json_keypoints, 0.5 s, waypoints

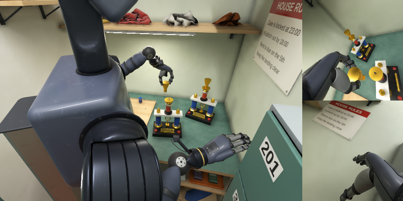R 469 -83 1137, 84 -2 -54, 54 -2 84, 96, tips 15 -12 123, 21 106 124, 4 106 125, -13 107 122, -28 104 102. L 413 448 1160, 1 0 -100, -99 -16 -1, 37, tips 16 -20 124, 24 -71 126, 6 -72 125, -10 -43 56, -22 -42 51. Base. Camera 78 -360 1602, 24 80 -55, 96 -29 -1
{"right": {"points": [367.6, -80.5, 1201.7, 437.8, -82.4, 1088.4, 500.0, -84.2, 1186.3], "thumb": [15.0, -12.1, 123.0], "index": [21.1, 105.7, 124.2], "middle": [4.0, 106.4, 125.3], "ring": [-12.5, 106.7, 121.6], "little": [-28.2, 104.4, 102.2]}, "left": {"points": [412.7, 447.8, 1280.0, 385.4, 442.9, 1159.8, 441.4, 452.2, 1160.1], "thumb": [16.0, -19.7, 124.3], "index": [23.9, -71.4, 125.5], "middle": [6.4, -71.7, 124.8], "ring": [-9.9, -43.0, 55.7], "little": [-21.7, -42.0, 50.8]}, "base": [0.0, 0.0, 0.000]}

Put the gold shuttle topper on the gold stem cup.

{"right": {"points": [367.5, -80.5, 1201.8, 437.7, -82.4, 1088.6, 499.8, -84.2, 1186.5], "thumb": [14.9, -12.0, 123.1], "index": [21.1, 105.6, 124.3], "middle": [3.9, 106.3, 125.3], "ring": [-12.6, 106.7, 121.6], "little": [-28.2, 104.3, 102.2]}, "left": {"points": [418.8, 432.3, 1267.1, 398.9, 428.7, 1146.9, 440.8, 433.0, 1147.2], "thumb": [17.7, -42.0, 119.2], "index": [22.1, -58.8, 122.6], "middle": [6.3, -61.3, 121.3], "ring": [-10.0, -42.4, 55.9], "little": [-21.0, -41.1, 51.6]}}
